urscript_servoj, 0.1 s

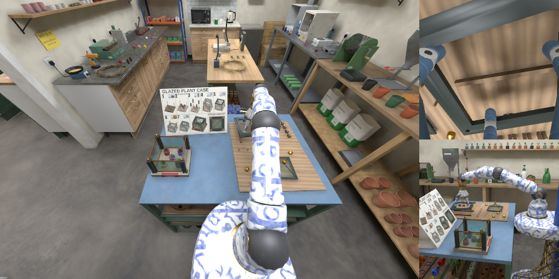R joints 5 60 -12 47 11 75 26, 677 -109 977, -1 0 -100, 76 -65 -1, 126, tips 0 -65 149, 64 39 148, -62 38 148. Torso joints 583. Base. Head 0 49. Camera 19 151 1605, 66 0 -75, 0 -100 0
servoj([0.0905, 1.0400, -0.2127, 0.8226, 0.1888, 1.3012, 0.4560])
rq_move(29)
set_thumb([0.000, -0.065, 0.149])
set_index([0.064, 0.039, 0.148])
set_middle([-0.062, 0.038, 0.148])
set_torso([0.583])
set_base([0.000, 0.000, 0.0000])
set_head([0.0002, 0.8492])

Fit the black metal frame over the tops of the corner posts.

servoj([0.0393, 0.9164, -0.1974, 0.9340, 0.1606, 1.3114, 0.3889])
rq_move(0)
set_thumb([0.000, -0.082, 0.144])
set_index([0.076, 0.047, 0.142])
set_middle([-0.074, 0.047, 0.142])
set_head([-0.0019, 0.8493])
